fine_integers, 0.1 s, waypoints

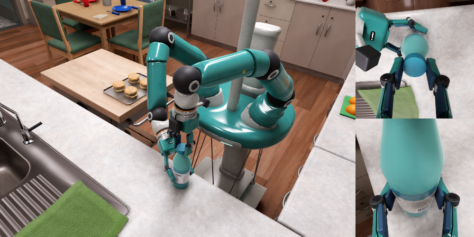R 581 74 47, 42 80 -42, 89 -46 -1, 56. L 580 71 174, 0 -1 -100, 13 99 -1, 36. Camera 1056 390 731, -64 -46 -62, -60 80 3
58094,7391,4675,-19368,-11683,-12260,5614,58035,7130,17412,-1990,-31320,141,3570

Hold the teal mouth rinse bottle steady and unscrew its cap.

58126,7401,4617,-19308,-11692,-12367,4765,58048,7138,17419,5105,-30953,17,2657
